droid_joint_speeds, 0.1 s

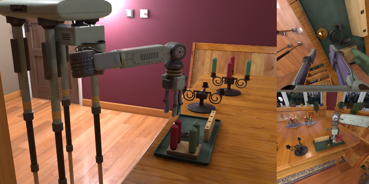R joints 58 101 -81 116 -78 95 -18, 657 2 890, 0 -5 -100, 98 -22 1, 41. Torso joints 617. Base. Camera 1164 -1002 1324, -53 79 -30, 83 56 0

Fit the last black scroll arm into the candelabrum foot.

[-0.28, 0.15, -0.23, -0.34, -0.08, -0.02, 1.15, 0.66, 0.000, 0.000, 0.000, 0.00]
